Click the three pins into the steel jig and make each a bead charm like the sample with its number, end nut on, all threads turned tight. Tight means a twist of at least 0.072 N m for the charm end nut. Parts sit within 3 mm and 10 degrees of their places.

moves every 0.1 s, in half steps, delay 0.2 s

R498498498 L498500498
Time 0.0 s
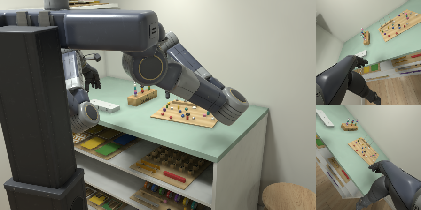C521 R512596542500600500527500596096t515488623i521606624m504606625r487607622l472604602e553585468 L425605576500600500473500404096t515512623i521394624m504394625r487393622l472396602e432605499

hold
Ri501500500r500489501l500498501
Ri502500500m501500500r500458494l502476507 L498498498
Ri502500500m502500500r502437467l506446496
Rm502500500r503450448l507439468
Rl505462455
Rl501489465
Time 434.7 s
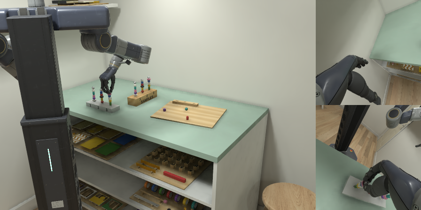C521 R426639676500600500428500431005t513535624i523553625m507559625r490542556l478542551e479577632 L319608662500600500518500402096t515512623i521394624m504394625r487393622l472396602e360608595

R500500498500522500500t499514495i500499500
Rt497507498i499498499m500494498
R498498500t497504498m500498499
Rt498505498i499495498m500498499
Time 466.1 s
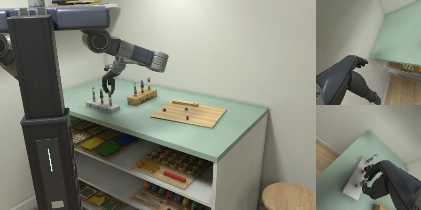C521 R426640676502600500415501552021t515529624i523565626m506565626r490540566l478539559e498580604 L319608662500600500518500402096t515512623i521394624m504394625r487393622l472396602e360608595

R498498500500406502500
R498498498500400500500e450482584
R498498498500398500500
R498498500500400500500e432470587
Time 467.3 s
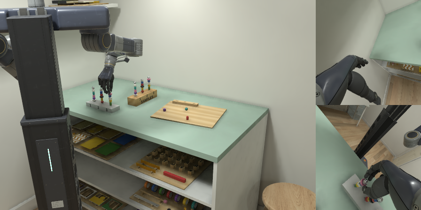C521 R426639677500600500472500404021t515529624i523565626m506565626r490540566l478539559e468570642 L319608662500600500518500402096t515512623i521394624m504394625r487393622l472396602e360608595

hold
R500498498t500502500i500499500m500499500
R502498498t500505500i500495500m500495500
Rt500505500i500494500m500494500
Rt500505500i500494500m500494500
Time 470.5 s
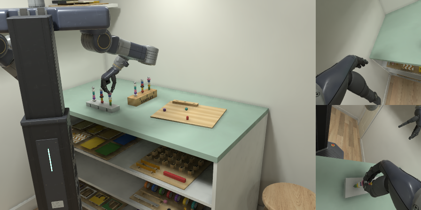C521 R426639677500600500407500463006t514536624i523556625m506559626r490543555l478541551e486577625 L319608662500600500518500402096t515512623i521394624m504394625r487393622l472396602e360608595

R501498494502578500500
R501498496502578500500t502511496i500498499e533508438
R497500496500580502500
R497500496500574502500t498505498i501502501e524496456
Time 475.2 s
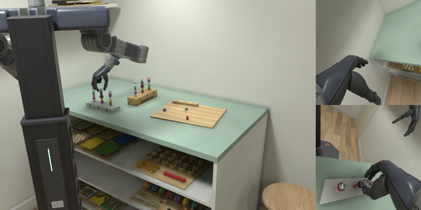C521 R412639687500600500409500458022t515529624i524565625m507566625r490540566l479539560e473576637 L319608662500600500518500402096t515512623i521394624m504394625r487393622l472396602e360609595

R496496499500402498500t500504500i500495500m500495500l500500501
R497496496500402498500t500505500m500495500
R497498496500414500500t500504500i500496500m500495500
R499498496500432498500t500504500i500495500m500495500e435480514
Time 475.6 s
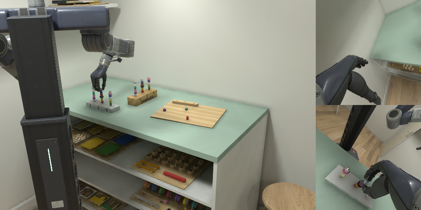C521 R411639687500600500454500411016t515531624i524562625m507562625r490540566l478539559e454571647 L319608662500600500518500402096t515512623i521394624m504394625r487393622l472396602e360609595

R501498496502462498500t500504500i499500500m500495500
Rt500501500i500499500m500499500
Rt500505498i499497499m500499499r500500499l501500499
R500498498500500500500t501509497i499494498m499497498r500500497l501500497
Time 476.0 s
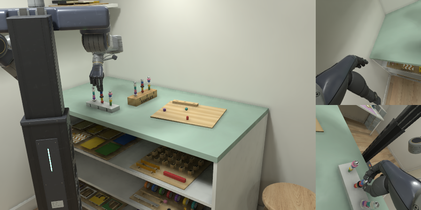C521 R411639687500600500503500400009t515534625i524559626m507557626r490540567l478539560e441567650 L319608662500600500518500402096t515512623i521394624m504394625r487393622l472396602e360609595

hold
R499498496m500496498r500500497l501500497
Rr500500497l501501497
R499498496500506500500t500509497i499494498r500500497
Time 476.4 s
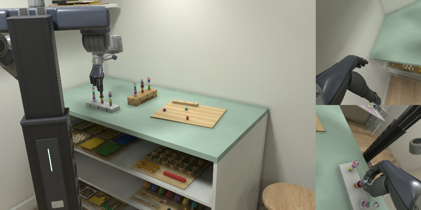C521 R411639687500600500504500400007t515535624i524559625m506556625r490540564l479539557e441567650 L319608662500600500518500402096t515512623i521394624m504394625r487393622l472396602e360609595

R501498496500530500500r500500497l500500498
R502498498500556500500r500500497l500500498
R502498498500580500500l500500498
R502498498500598500500t502507498r500501497l500501498e591522470
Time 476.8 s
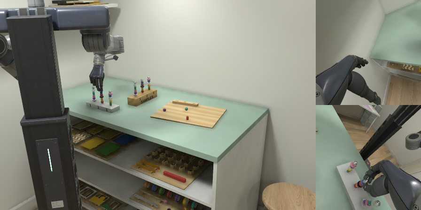C521 R411639687500600500488500401006t514536624i524559625m507556625r490540560l479539554e443568650 L319608662500600500518500402096t515512623i521394624m504394625r487393622l472396602e360609595

R502498498500606500500
R501498496502606502500t503509498l500501499e607528446
R501498496502606502500t502511497i499494498m499496499r499501499l500501499
R501498496500606500500i499493498e588526428
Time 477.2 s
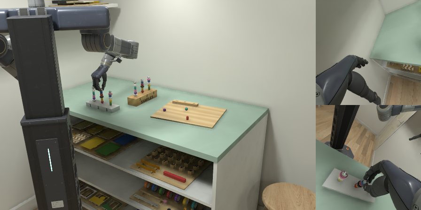C521 R412639687501600500424501435006t514536624i524559625m507556625r490541557l479540552e462573644 L319608662500600500518500402096t515512623i521394624m504394625r487393622l472396602e360609595

R499498496500604500500r500501499l500501499
R499500496502602502500t503510497m500496498r500501499e563508436
R499498496502592502500
R499498494502582500500
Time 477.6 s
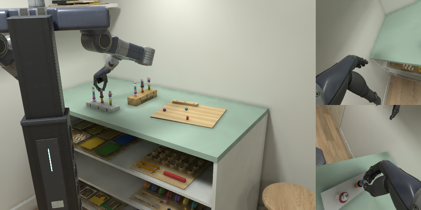C521 R412639687501600499401501510005t514537624i525559625m506555625r490542556l478542551e482578628 L319608662500600500518500402096t515512623i521394624m504394625r487393622l472396602e360609595

R497500494502576500500e514520470
R497500494500576500500e494560462
R497498494500578500500
R497498496500584500500
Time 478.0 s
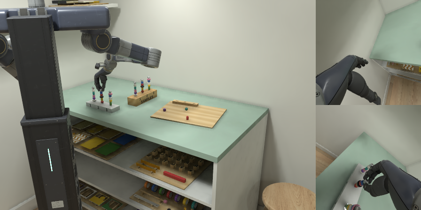C521 R412639686500600500425500566005t514536624i525559626m506555625r490542556l478542551e490579619 L319608662500600500518500402096t515512623i521394624m504394625r487393622l472396602e360609595

R497498496500594500500
R497498496500600498500
R497498496500604498500
R497498496500608498500e410534546
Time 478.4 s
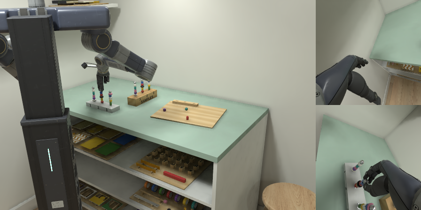C521 R412639686499600500483500599005t514536624i525559626m506555625r490542556l478542551e484593614 L319608662500600500518500402096t515512623i521394624m504394625r487393622l472396602e360608595

R497500496500608498500e410510560
R497500494499600496500
R497498494499586496500t503511496i498492497m500498499r500501500e420498546
R497498494498564498500
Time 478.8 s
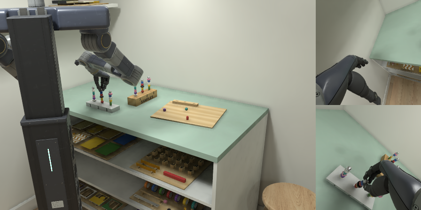C521 R412639686499600501559500581005t514536624i525559626m506555625r490542556l478542551e466601623 L319608662500600500518500402096t515512623i521394624m504394625r487393622l472396602e360608595

R499498494498532498500
hold
hold
hold
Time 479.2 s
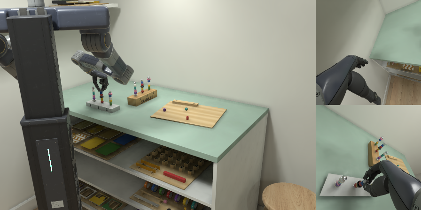C521 R412639686500600500585500553005t514537624i525559625m506555625r490543556l478542551e453601629 L319609662500600500518500402096t515512623i521394624m504394625r487393622l472396602e360608595

R500498498
Rt503509497
Rt501504499i499497499m500499500
Rt500499500i500501500m500501500
Rt500498500i500502500m500502500
Rt500497500i500503500m500503500
Rt500496500i500504500m500504500
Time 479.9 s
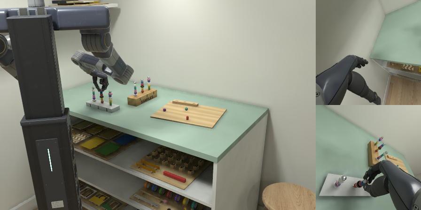C521 R412639686500600500585500553007t514536624i525559626m506556625r490543556l478542551e453601629 L319608662500600500518500402096t515512623i521394624m504394625r487393622l472396602e360608595

Rt500498500
Rt500498500i500501500m500504500r500499502l500499501
Rt501499500i499500500r500500504l501498505
Ri499499500r500499504l500498504
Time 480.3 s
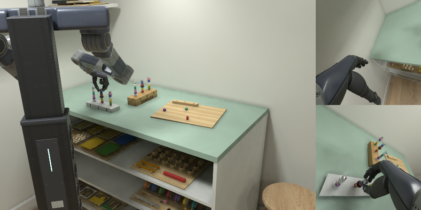C521 R412639686500600500585500553015t514532624i525564626m506560625r490543556l478542551e453601629 L319608662500600500518500402096t515512623i521394624m504394625r487393622l472396602e360608595

Rr500498506l500500504
Rm500501501l500499504
Rm500501500r500500503l501499504
R500500498500498500500t500498500i500502500m500502500r500500502
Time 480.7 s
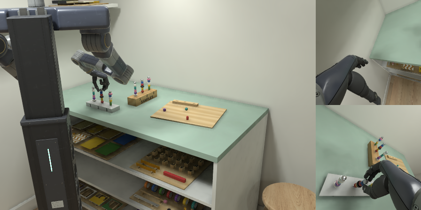C521 R412639686500600500585500553017t515531624i524563626m506562625r490541561l478540555e453601629 L319608662500600500518500402096t515512623i521394624m504394625r487393622l472396602e360608595

R500498498500476500500r500500502
R500498498500448500500i500501500l500500501e546498483
R502498498500424500500
R502498498500404502500e587490459
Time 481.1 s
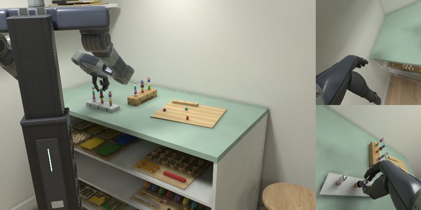C521 R412639686500600500581500559019t515530624i524565626m506564625r490541565l479539559e455601628 L319608662500600500518500402096t515512623i521394624m504394625r487393622l472396602e360608595

R500498498500396502500
R502498498500394500500e588468455
R500498498500396500500
R500498498500398502500e570438483
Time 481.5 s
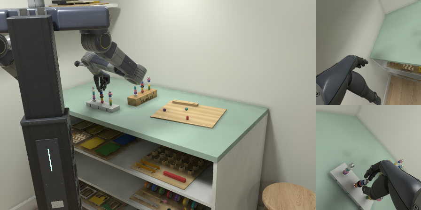C521 R412639686500600499525500597020t515529624i524565626m506564625r490541566l479539560e472599620 L319608662500600500518500402096t515512623i521394624m504394625r487393622l472396602e360609595

R500498498500406502500
R502496502500420502500
R500496502500426502500
R500498502500428502500
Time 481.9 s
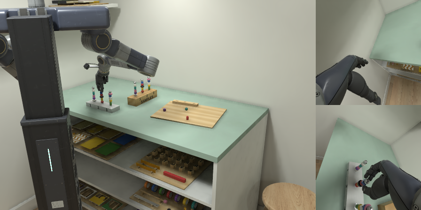C521 R412639685502600500450501587020t515529624i524565626m506564625r490541566l479539560e488586616 L319608662500600500518500402096t515512623i521394624m504394625r487393622l472396602e360609595

R498498500498428502500
R498496500498426500500
R498496500500416500500
R496498501500404502500
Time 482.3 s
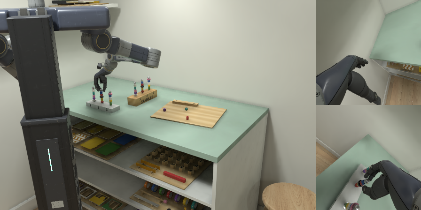C521 R412639686501600500412501547020t515529624i524565626m506564625r490541566l479539560e489579620 L319608662500600500518500402096t515512623i521394624m504394625r487393622l472396602e360609595

R496498499500398502500e432484571
R496498499500394500500
R496498501500394500500
R498500498500394500500t500502500i500497500m500498500e393466568
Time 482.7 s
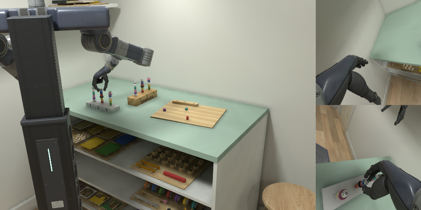C521 R412639686500600500402500479020t515529624i524565626m506564625r490541566l479539560e478578632 L319608662500600500518500402096t515512623i521394624m504394625r487393622l472396602e360608595

R498498498502394500500t500504500i500494500m500495500
R498496498502394498500i500494500
R499498496502406498500t500504500i500494500m500495500
R499498496502424498500t500503500i500494499m500495500
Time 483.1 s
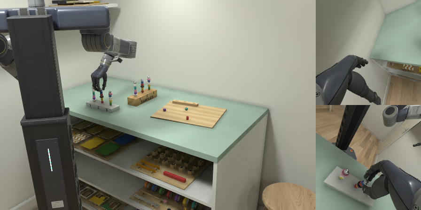C521 R412639687499600500448500415016t515531624i524562626m506562625r490541566l479539560e456572646 L319608662500600500518500402096t515512623i521394624m504394625r487393622l472396602e360608595

R502498498500454498500t500499500i500499499m500495500e453486511
R502498498500482498500m500495500
Rt500502500i499498500m500500499
Rt501508498i499495499m500499498r500500499l500500499
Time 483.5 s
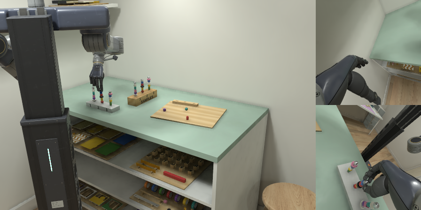C521 R411639687499600500502500400009t515533624i524557626m506556626r490541566l479539560e442568650 L319608662500600500518500402096t515512623i521394624m504394625r487393622l472396602e360609595

R500500498t501509498r500500497l501500497
Rt501509498m500497499
R499500496502512500500i499495499r500500497l501501497
R501500496502538498500r500500497l501500497
